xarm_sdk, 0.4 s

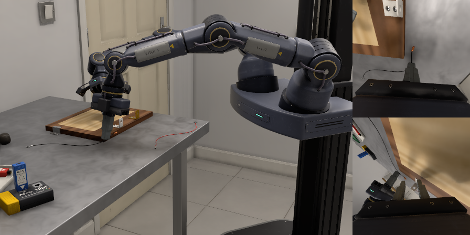R 666 -106 906, 8 81 -59, -55 -45 -70, 31. L 709 33 882, 23 10 -97, -62 78 -6, 0. Camera 1016 1336 1372, -36 -88 -31, -92 38 -1
right.set_servo_cartesian([666.2, -106.3, 905.8, -130.1, 24.3, -24.6])
right.set_gripper_position(243)
left.set_servo_cartesian([708.9, 33.2, 882.5, -176.2, 13.9, -140.4])
left.set_gripper_position(0)

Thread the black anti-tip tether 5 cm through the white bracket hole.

right.set_servo_cartesian([666.4, -106.4, 905.5, -130.1, 24.3, -24.6])
left.set_servo_cartesian([678.5, 38.3, 887.8, -178.3, 12.6, -117.0])
